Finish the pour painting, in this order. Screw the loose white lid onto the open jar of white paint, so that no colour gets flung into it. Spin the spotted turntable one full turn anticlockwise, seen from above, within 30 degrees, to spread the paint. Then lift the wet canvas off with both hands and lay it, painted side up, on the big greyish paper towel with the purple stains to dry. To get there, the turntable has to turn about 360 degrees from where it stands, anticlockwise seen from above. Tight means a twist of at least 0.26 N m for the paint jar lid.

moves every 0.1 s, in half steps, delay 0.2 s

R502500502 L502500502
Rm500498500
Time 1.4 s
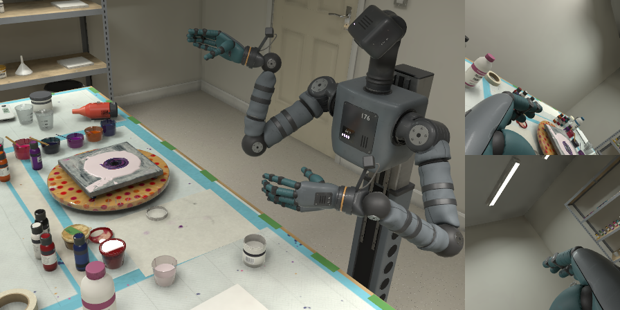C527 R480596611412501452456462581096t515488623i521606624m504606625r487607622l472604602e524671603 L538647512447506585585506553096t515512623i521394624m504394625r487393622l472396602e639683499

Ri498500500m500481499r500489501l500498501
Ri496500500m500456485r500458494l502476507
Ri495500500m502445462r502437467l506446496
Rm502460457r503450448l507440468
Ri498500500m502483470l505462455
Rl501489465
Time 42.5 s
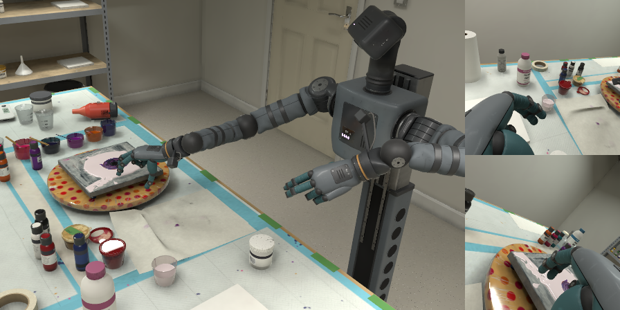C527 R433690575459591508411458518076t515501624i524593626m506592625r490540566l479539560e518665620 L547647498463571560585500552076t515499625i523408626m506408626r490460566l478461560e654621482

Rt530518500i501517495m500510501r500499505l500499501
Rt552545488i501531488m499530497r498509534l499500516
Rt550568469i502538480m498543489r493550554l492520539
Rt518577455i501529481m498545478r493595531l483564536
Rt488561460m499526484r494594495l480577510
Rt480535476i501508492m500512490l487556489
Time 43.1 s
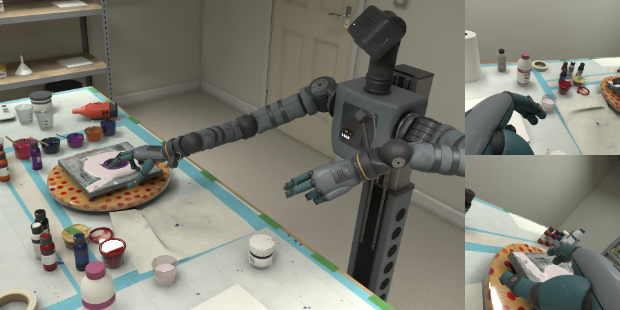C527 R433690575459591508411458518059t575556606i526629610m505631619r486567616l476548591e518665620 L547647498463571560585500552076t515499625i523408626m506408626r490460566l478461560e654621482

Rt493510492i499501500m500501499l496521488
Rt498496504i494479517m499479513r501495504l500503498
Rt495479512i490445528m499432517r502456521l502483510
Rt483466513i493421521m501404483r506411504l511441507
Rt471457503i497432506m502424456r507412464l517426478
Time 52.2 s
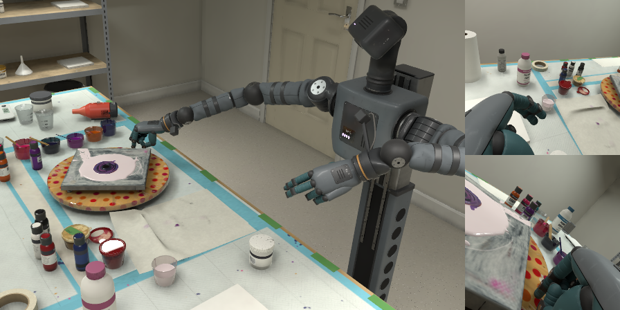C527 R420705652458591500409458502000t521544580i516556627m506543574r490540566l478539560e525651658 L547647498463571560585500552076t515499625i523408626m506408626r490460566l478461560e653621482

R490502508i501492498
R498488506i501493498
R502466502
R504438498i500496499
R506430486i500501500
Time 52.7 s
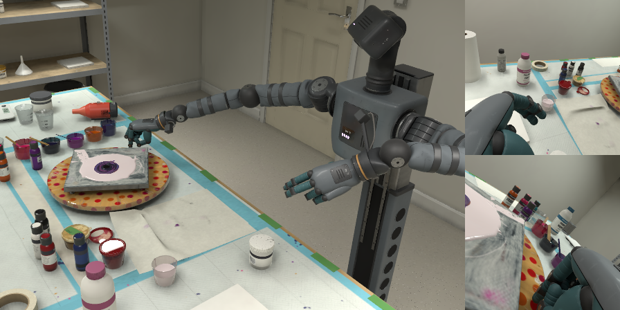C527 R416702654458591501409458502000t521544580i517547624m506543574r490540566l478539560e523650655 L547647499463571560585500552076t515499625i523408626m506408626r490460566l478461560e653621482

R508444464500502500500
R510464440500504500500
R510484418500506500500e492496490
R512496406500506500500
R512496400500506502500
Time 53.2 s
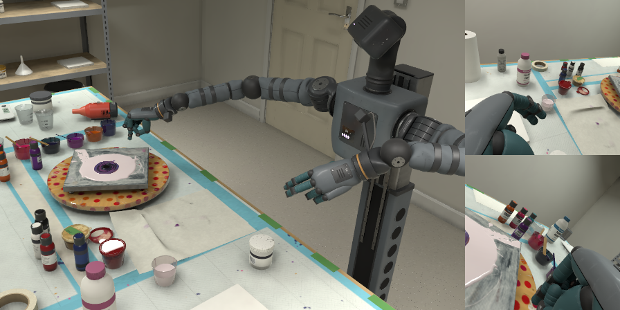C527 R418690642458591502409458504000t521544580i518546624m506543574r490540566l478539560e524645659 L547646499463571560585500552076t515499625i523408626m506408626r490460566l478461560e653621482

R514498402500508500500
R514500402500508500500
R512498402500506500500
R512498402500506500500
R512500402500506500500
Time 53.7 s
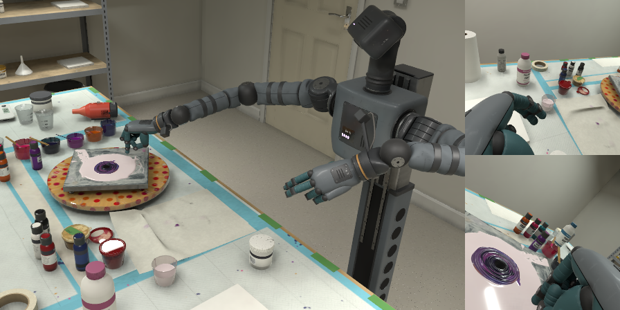C527 R420690615458591505410458510000t521544580i518545624m506543574r490540566l478539560e519649648 L547647499463571560585500552076t515499625i523408626m506408626r490460566l478461560e653621482

R512500402500506500500
R514500402500506500500
R514498402500506502500e484506412
R512498404500508500500e490498404
R512498404500508500500
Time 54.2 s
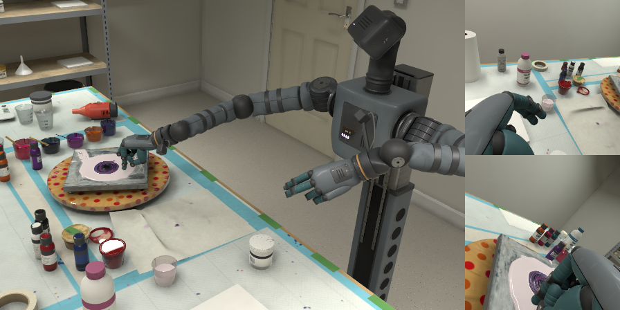C527 R423690590459591507410458515000t521544580i518545624m506543574r490540566l478539560e515652633 L547647499463571560585500552076t515499625i523408626m506408626r490460566l478461560e654621482

R512500420
R508500458500502500500
hold
R502498504
hold
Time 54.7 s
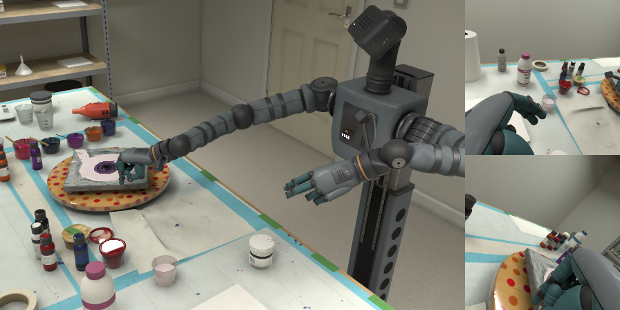C527 R425690570459591509411458519000t521544580i518545624m506543574r490540566l478539560e514652611 L547647498463571560585500552076t515499625i523408626m506408626r490460566l478461560e654621482

hold
R502526502
R504552502
R504560504
R504552502
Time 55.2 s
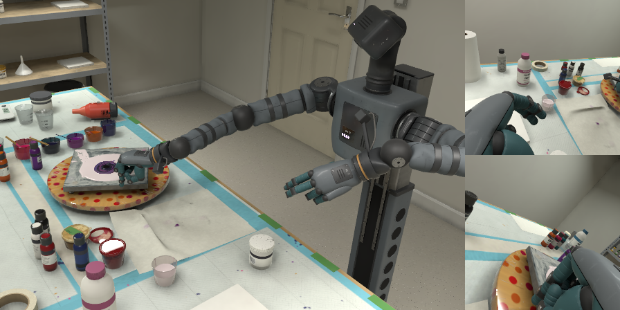C527 R425694571459591509411458519000t521544580i518545624m506543574r490540566l478539560e514653611 L547647498463571560585500552076t515499625i523408626m506408626r490460566l478461560e654621482

R504540502
R506526504
R518514512
R536508522500498500500
R552508538i499502501e498510582
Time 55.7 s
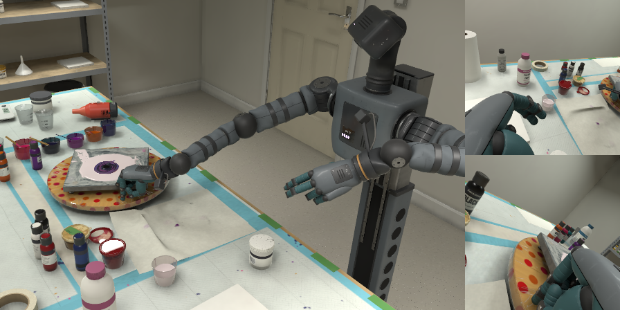C527 R426704571458591509412458519000t521544580i518546624m506543574r490540566l478539560e516658610 L548646498463571560585501552076t515499625i523408626m506408626r490460566l478461560e654621482

R562508552500496498500e502504598
R566508564500496498500e508500600
R566508576502496498500
R558508586502496498500i500502501
R548508594500496496500
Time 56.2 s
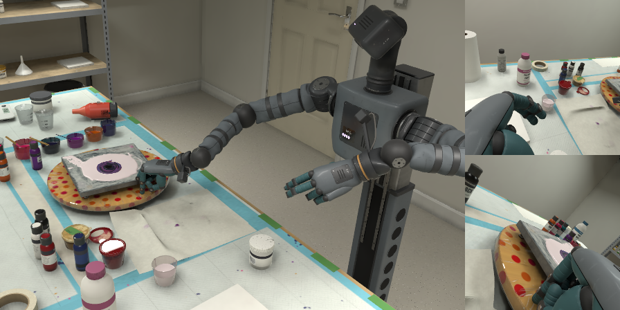C527 R442704584457590507411457516000t521544580i517548624m506543574r490540566l478539560e517659636 L548647498463571560585500552076t515499625i523408626m506408626r490460566l478461560e653621482

R536508598500494496500
R526508600
R514508602502496498500
R502508602502494498500i499500500
R488508602502494498500
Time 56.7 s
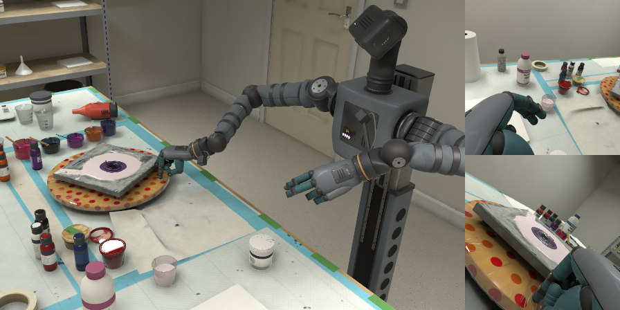C527 R450704607457590505411457512000t521544580i517549625m506543574r490540566l478539560e524652656 L548647499463571560585501552076t515499625i523408626m506408626r490460566l478461560e653621482

R478508600500496498500
R468508592500496498500i500499500
R462508584500496498500i500498499
R462506568500496498500i500497499
R466506552502496498500i500497499
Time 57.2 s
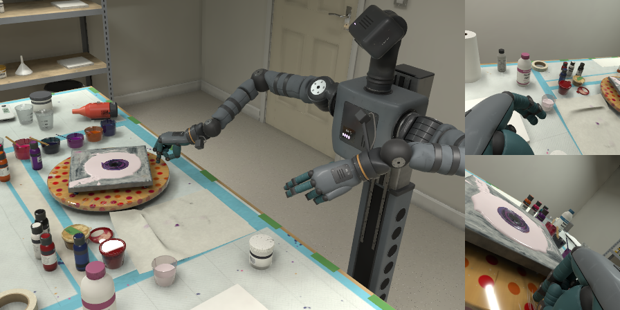C527 R442705635457590503410457507000t521544580i517552626m506543574r490540566l478539560e532641669 L547647499463571560585500552076t515499625i523408626m506408626r490460566l478461560e653621482

R476506534i501492498
R488506520
R496496510i501493498
R502484504i501495498
R502458502
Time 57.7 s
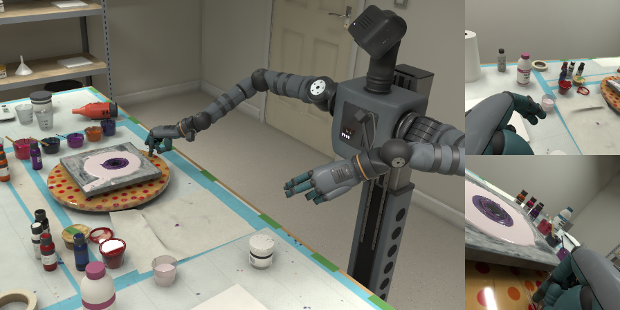C527 R436704643458591503410458505000t521544580i517547624m506543574r490540566l478539560e532641669 L547647499463571560585500552076t515499625i523408626m506408626r490460566l478461560e653621482

R502428500502498500500i500501500
R508428490512490498500
R514450476528478496500i500501501
R518476466544468494500
R520490458556462494500i500501500
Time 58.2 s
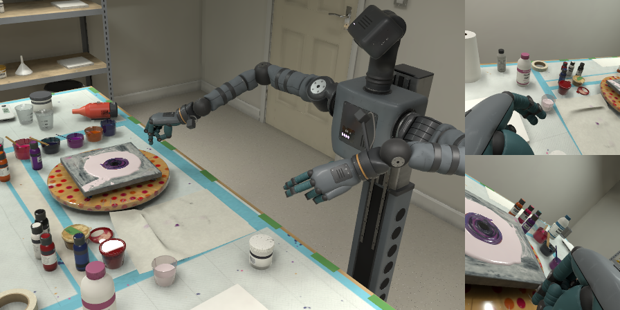C527 R437690641459591509409459493000t521544580i518546624m506543574r490540566l478539560e535636672 L547646499463571560585501552076t515499625i523408626m506408626r490460566l478461560e653621482

R524500454560456492500i499502501
R524502454562454490500i499502501
R524502456562452490500
R526504456560452490500
R526504458558450490500
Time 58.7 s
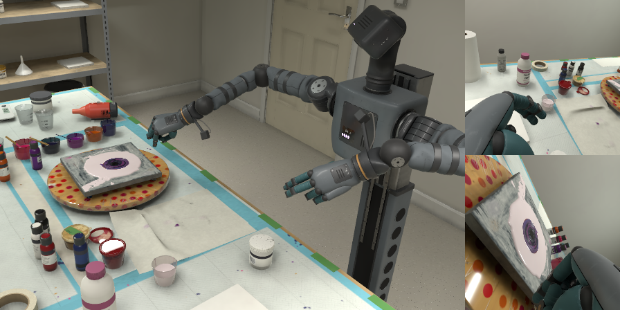C527 R442689631457582538418482446000t521544580i517549625m506543574r490540566l478539560e533638670 L547647499463571560585500552076t515499625i523408626m506408626r490460566l478461560e653621482

R526504458558450488500
R526504458558450486500e478510476
R526504460558448486500
R526502462556448486500
R528504462554448484500
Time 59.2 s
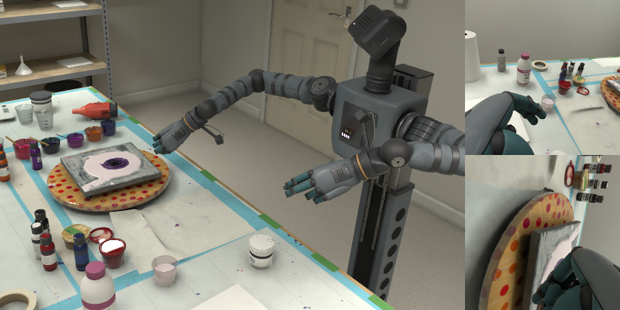C527 R449690619440559554458534416000t521544580i517547624m506543574r490540566l478539560e527641664 L547646499463571560585500552076t515499625i523408626m506408626r490460566l478461560e653621482

R526502462554446482500
R524502462552444482500
R524502464550444482500
R526502466550444482500
R524502466548446482500
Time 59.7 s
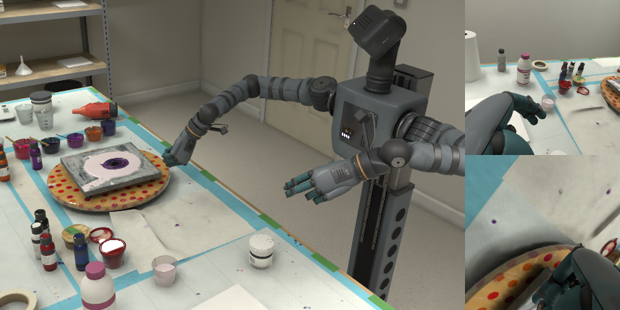C527 R454690609424545546503573432000t521544580i517547624m506543574r490540566l478539560e523643658 L547647499463571560585500552076t515499625i523408626m506408626r490460566l478461560e653621482

R522504466546446480500
R518510470542452482500
R512516476534460486500
R506530488522474490500
R498542498510488496500e494510482
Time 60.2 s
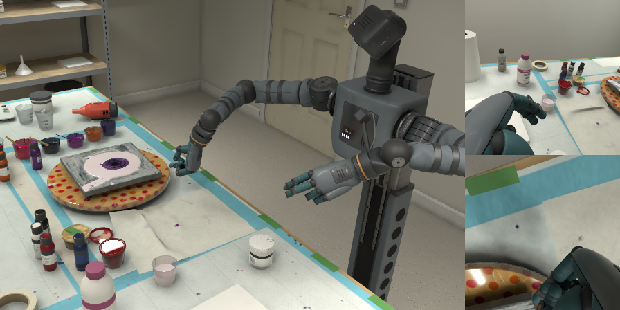C527 R459693599413545523542589483000t521544580i517547624m506543574r490540566l478539560e517645647 L547647498463571560585500552076t515499625i523408626m506408626r490460566l478461560e654621482

R496538502e496506488
hold
hold
hold
R500498502500500500500
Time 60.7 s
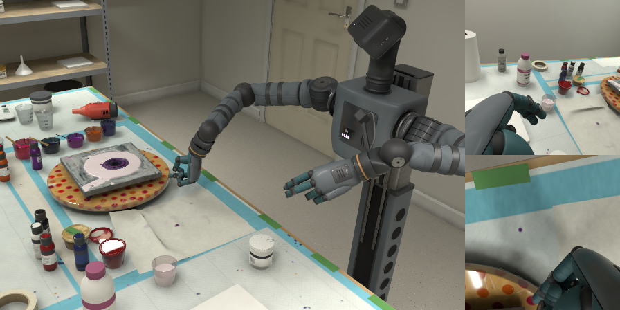C527 R459700598413545520544589490000t521544580i517547624m506543574r490540566l478539560e517647645 L547646499463571560585500552076t515499625i523408626m506408626r490460566l478461560e654621482

hold
R500500500
R496506502500498500500
R490512504
R486516506
R484516506
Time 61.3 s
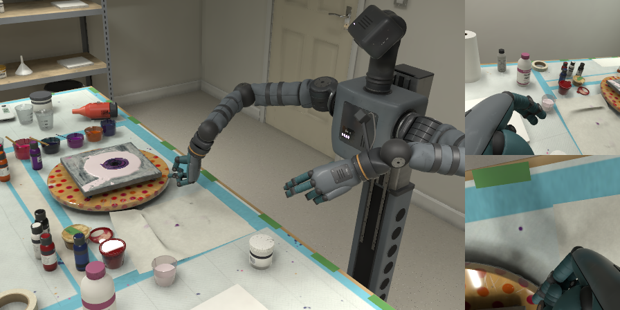C527 R458701598413545520544589490000t521544580i517547624m506543574r490540566l478539560e517647645 L547647499463571560585500552076t515499625i523408626m506408626r490460566l478461560e654621482

R488514506
R490510504
R492504502
R494502502
R492500502
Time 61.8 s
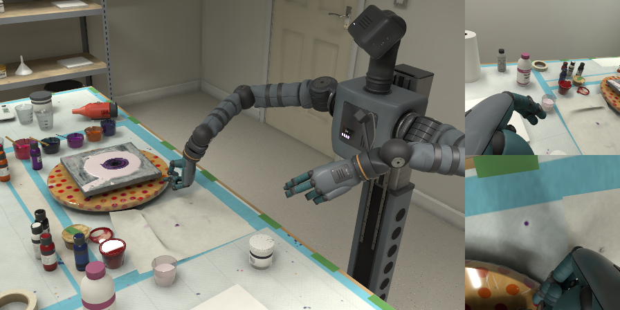C527 R453705599413545520544589490000t521544580i517546624m506543574r490540566l478539560e516648643 L547647499463571560585500552076t515499625i523408626m506408626r490460566l478461560e654621482

R490500504i500503501
R490500504
R490500504i499504501
R488500504
R490500504
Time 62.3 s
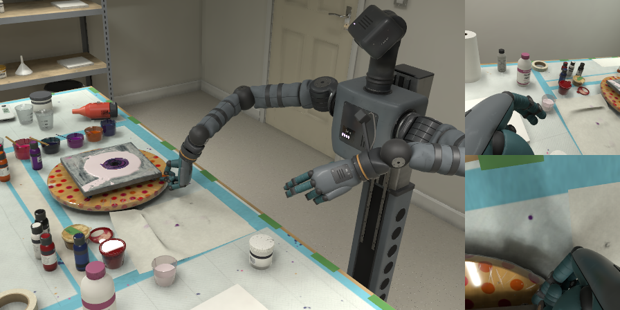C527 R450705600413545520544589490000t521544580i518546624m506543574r490540566l478539560e516648642 L547647498463571560585500552076t515499625i523408626m506408626r490460566l478461560e654621482

hold
hold
Rt501500500i499505502
R502496502500498504500
R502494502502500508500i499506502
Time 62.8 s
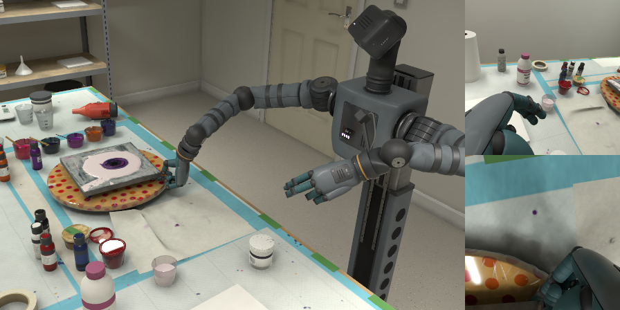C527 R449705600413545520544589490000t521544580i518546624m506543574r490540566l478539560e516648641 L547647499463571560585500552076t515499625i523408626m506408626r490460566l478461560e653621482

R502496502502500512500
R504496500502500516500
R510498498504500514500
R516500498502500510500i500499500
R522500496500500508500i500498499
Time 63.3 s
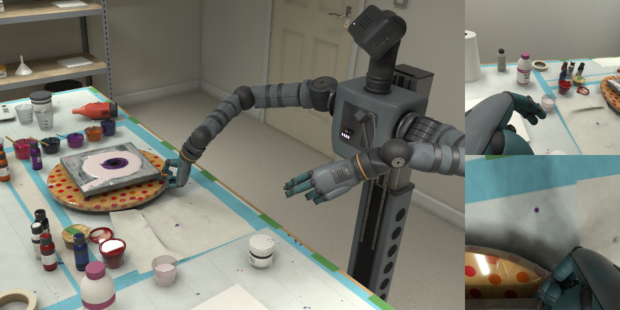C527 R449704600409535520534594493000t521544580i517551626m506543574r490540566l478539560e517649643 L547647499463571560585500552076t515499625i523408626m506408626r490460566l478461560e653621482

R524498496502500506500i500497499
R524498496
R522500496i500499500
R518500496
R514500498
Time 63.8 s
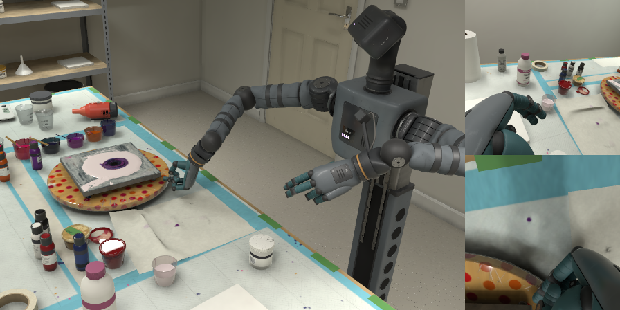C527 R455703599407531520530595494000t521544580i517548625m506543574r490540566l478539560e517649644 L547646499463571560585500552076t515499625i523408626m506408626r490460566l478461560e654621482

hold
hold
hold
R502484502498500494500
R504468502496500488500
R504462502496500488500
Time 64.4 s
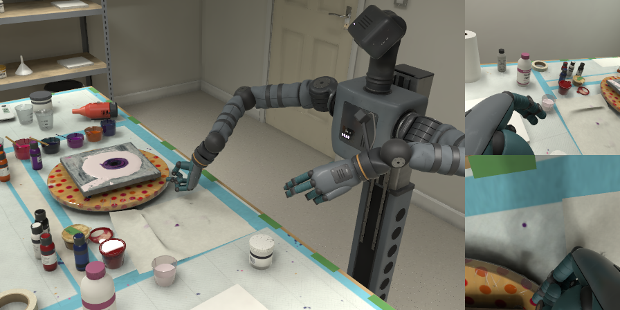C527 R456704598407531520530595494000t521544580i517548625m506543574r490540566l478539560e517650645 L547647499463571560585500552076t515499625i523408626m506408626r490460566l478461560e654621482

R504466502498500488500
R502478502
hold
hold
hold
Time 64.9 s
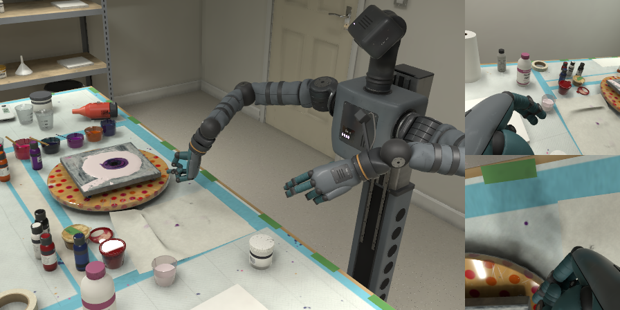C527 R457696599411541520540591492000t521544580i517548625m506543574r490540566l478539560e517646646 L547647499463571560585500552076t515499625i523408626m506408626r490460566l478461560e654621482

Rt499500508i499508502
Rt498492529i498527504
Rt495468542i498544502l501500500
Rt495449533i499544499
Rt497455514i500535495
Rt498473499
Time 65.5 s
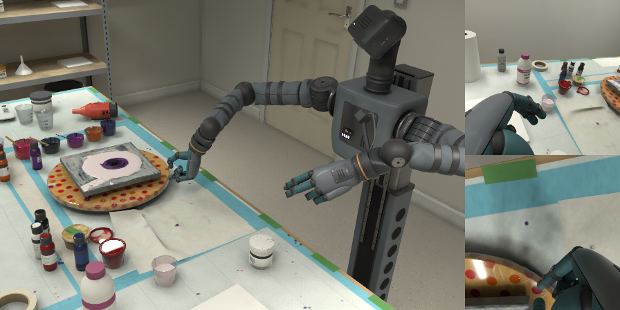C527 R457696599411540520539592492034t517515624i515586628m506543574r490540566l478539560e517646646 L547647499463571560585500552076t515499625i523408626m506408626r490460566l478461560e654621482

Rt499489497
hold
Rt500498500
Rt500511502i500496502
Rt500517502i500490502
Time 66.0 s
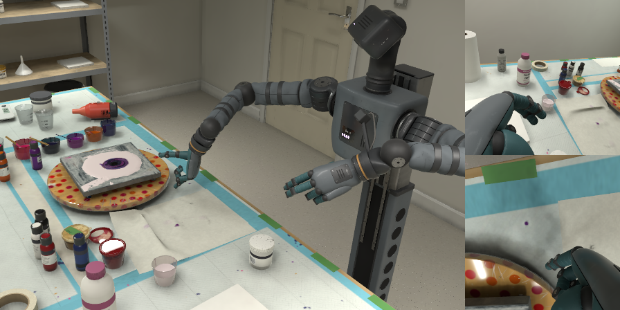C527 R457696599411540520539591492072t515488623i515605624m506543574r490540566l478538560e517646646 L547647499463571560585500552076t515499625i523408626m506408626r490460566l478461560e654621482

Rt500515501i500489501
Rt500510500i500487500
Rt500510500i500489500
Rt500513500i500489500
Rt500512500i500488500
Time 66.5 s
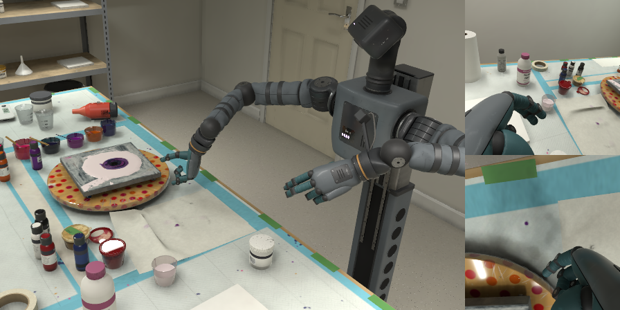C527 R457696599411540520539591492042t515508625i515588625m506543574r490540566l478538560e517646646 L547647499463571560585500552076t515499625i523408626m506408626r490460566l478461560e654621482

Rt500510500i500489500
Rt500508500i500488500
Rt500506499i500492499m500500499r500500499l501501499
Rt500499500i499499500m500501500r500499500l501501500
Rt500500499i500499500r500500501
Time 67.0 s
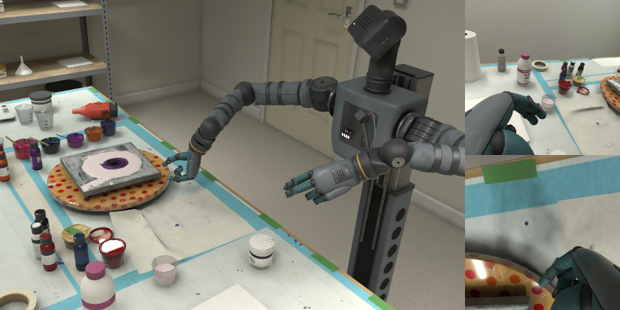C527 R457696599411540520539592492018t515523625i515570625m506543574r490540566l479539559e517646646 L547647499463571560585500552076t515499625i523408626m506408626r490460566l478461560e654621482

Rt501515496i502484496m500500499r500500499l500500499
Rt500501500i500499500m500500501r500501500l500499500
Rt500505500i500495499m500499500r500500499l500499500
Rt500494502i499507502m500500501r500500501l500500501
Ri499504501
hold
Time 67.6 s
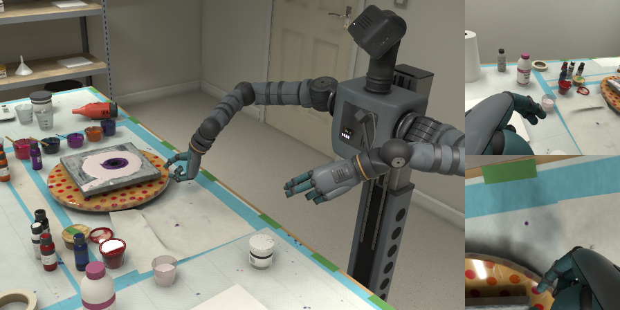C527 R457696599411540520539592492010t515529624i516564624m506543574r490540566l479539559e517646646 L547647499463571560585500552076t515499625i523408626m506408626r490460566l478461560e654621482

Rt500498500
hold
hold
R494504504498500498500
R484510506498500496500
R480514506
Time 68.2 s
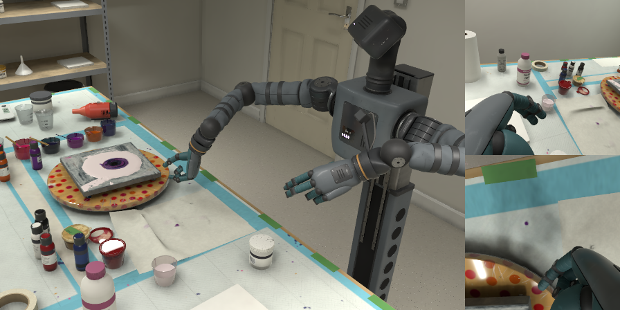C527 R456697599411541519540591491016t515525624i515569626m506544574r490540566l479539560e517646646 L547647499463571560585500552076t515499625i523408626m506408626r490460566l478461560e654621482

R482514504
R486512504
R490506504
R490504504
R488502504
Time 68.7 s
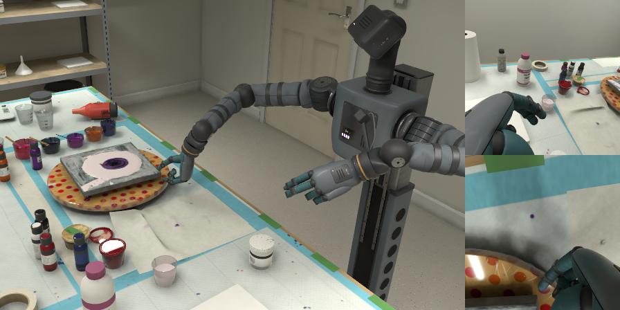C527 R451700600411542519541591491016t515525624i515567625m506544574r490540566l479539560e517647644 L547647499463571560585500552076t515499625i523408626m506408626r490460566l478461560e654621482

R486502504i500503500
R484502506i500504500
R482502508
R484502506i499506501
Ri499507501
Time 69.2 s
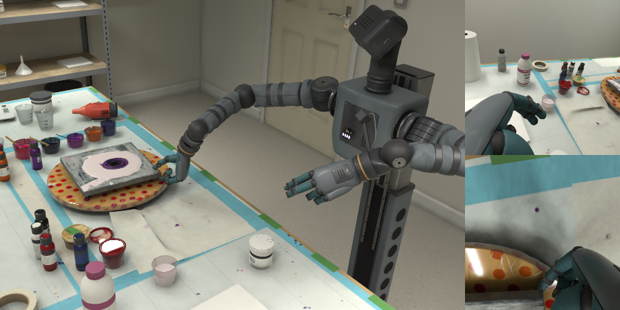C527 R448700601412542519541591491015t515525624i516565625m506544574r490540566l479539560e516647642 L547647498463571560585500552076t515499625i523408626m506408626r490460566l478461560e653621482

R496504504
R498504504i499507501
Ri499508501
Rt500503500i499505501
Rt500505500i500503500
Rt500505500i500502500
Rt500504500
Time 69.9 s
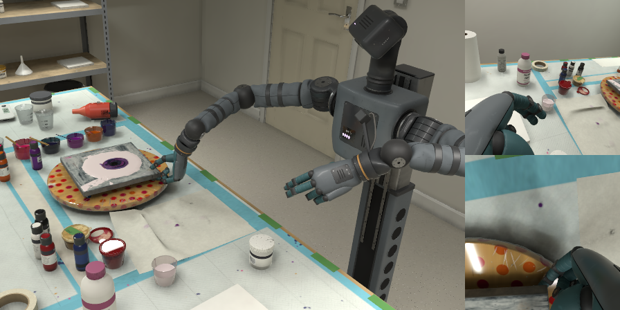C527 R446700601412543519541591491013t515527624i515566625m506544574r490540566l479539560e516647642 L547647498463571560585500552076t515499625i523408626m506408626r490460566l478461560e653621482

Rt500504500
Rt500504500
Rt499504500
Rt500501499i500501500
Rt501507498i501494499m500500498r500500498l500500498
Rt501514495i501488497m500500497r500500497l501500497
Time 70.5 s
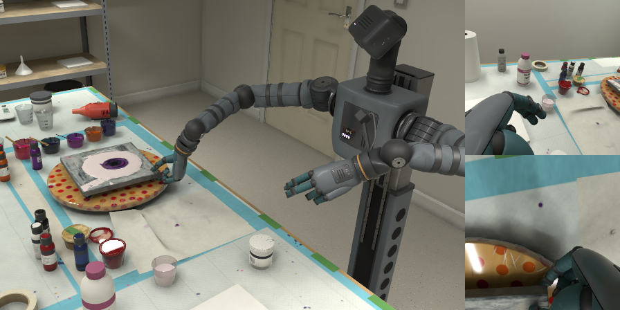C527 R446700601411542519541591491007t515532625i516565625m506544574r490540566l479539560e516647642 L547647498463571560585500552076t515499625i523408626m506408626r490460566l478461560e653621482

Rt502516495i502487496m500500497r500500497
Rt502517494i502487496m500500497r500500497l501501497
Rm500500497r500500497
Rm500500497r500500497l500500498
Rt501516495m500500497r500500497l500500498
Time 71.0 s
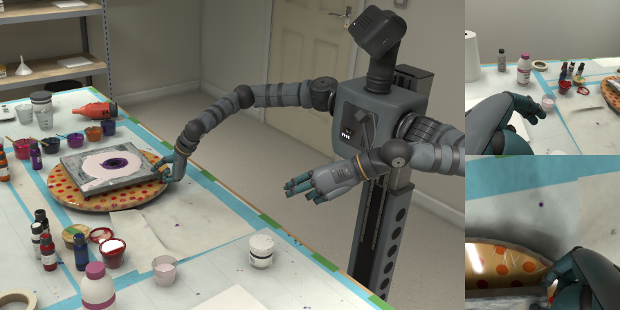C527 R446700601411542519541591491005t516533624i516563624m506544570r490540562l479540556e516647642 L547647498463571560585500552076t515499625i523408626m506408626r490460566l478461560e653621482

hold
R502498502m500500497r500501497l500501498
R504494502
R506494500m500500497l500501498
R508494500i501486496m500501498r500501498
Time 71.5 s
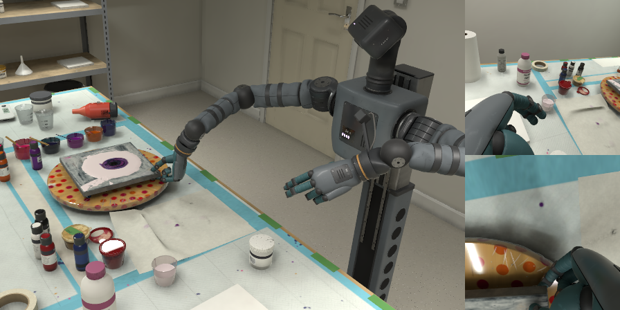C527 R446700601411542519541591491004t515534624i516563625m506544565r490541558l479540553e516647642 L547647499463571560585500552076t515499625i523408626m506408626r490460566l478461560e653621482

R514494498
R520496496
R526498494t502514495i502485495m500501499r499502499l500501499
R532498494
R540498492
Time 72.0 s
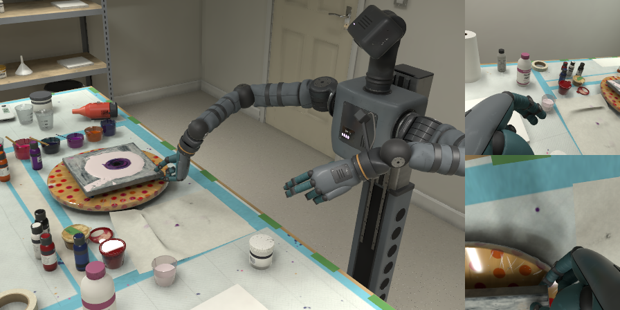C527 R450699600411542519541591491004t515535624i515564625m507545563r490542556l478541551e516647644 L547646499463571560585500552076t515499625i523408626m506408626r490460566l478461560e654621482

R544498492
R544498490
R542498490
R542500490
R542500492
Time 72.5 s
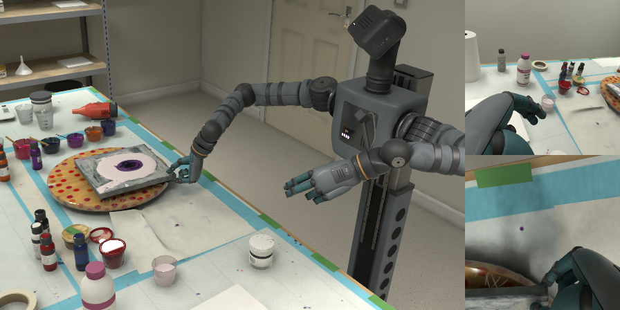C527 R461699597411542519541591491005t515535624i515564625m507545563r490543555l478542550e517647646 L547646499463571560585500552076t515499625i523408626m506408626r490460566l478461560e654621482

R540498492
R538498492
R532500494
R526500496
R518500496
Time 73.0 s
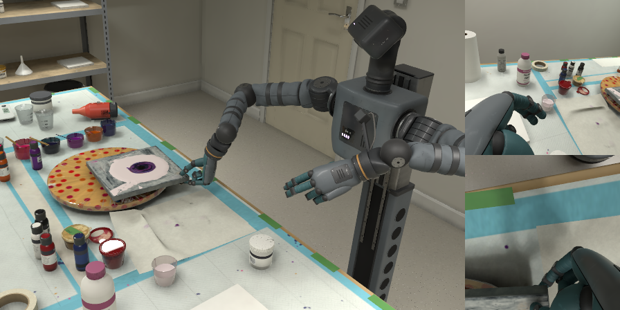C527 R471699595411542519541591491005t515535624i515564625m507545563r490543555l478542550e518648647 L547647499463571560585500552076t515499625i523408626m506408626r490460566l478461560e654621482

R512500498
R506502500
R504502500
hold
hold
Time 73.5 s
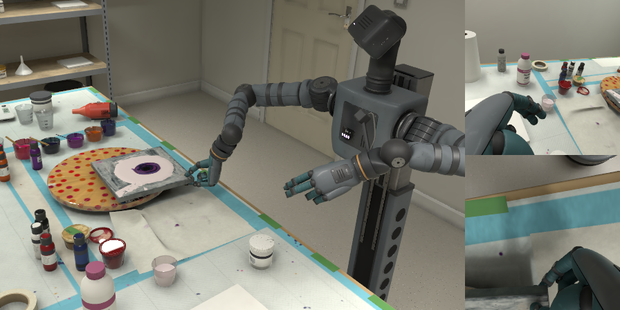C527 R474700594411542519541591491005t515535624i515564625m507545563r490543555l478542550e518648647 L547647499463571560585500552076t515499625i523408626m506408626r490460566l478461560e654621482

hold
Rt501507498i501492498
Rt500501500i500499500
Rt500499500i500501500
Rt500499500i500502500
Rt500498500i500502500
Rt500497500i500502500
Rt500491500i500506500m500499504r500498504l500498503
Ri500504500m500498507l500499503
Ri500502500m500498507r500498507l501498505
Rm500500506r500500504l501499503
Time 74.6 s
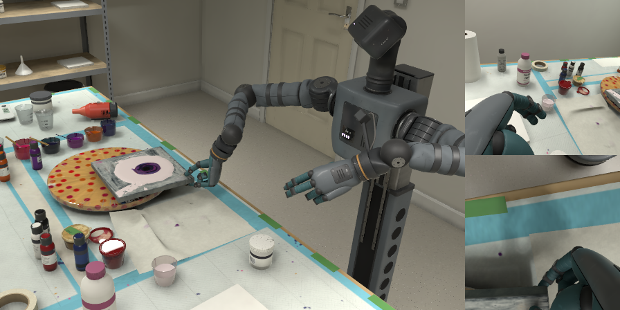C527 R474700594411542519541591491015t514527624i515570625m507545565r490542558l478541552e518648647 L547647499463571560585500552076t515499625i523408626m506408626r490460566l478461560e653621482

Rm500500502r500500504
Rm500500502l500500502
Rt501499500m500500502r500500502
Rr500500502
Rm500500502l501500502
Rr500499501 Li500499500m500501500
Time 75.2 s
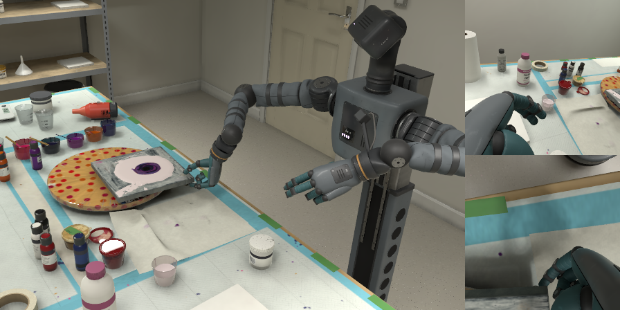C527 R474700594411542519541591491019t515523624i515571625m507543573r490541564l478540557e518648647 L547647499463571560585500552076t515499625i523408626m506408626r490460566l478461560e653621482

Lt500503500i499496500m500513497
Lt500508500i495491500m499535482
Lt500511499i493489499m500542463
Lt500509498i494492498m501531455
hold
hold
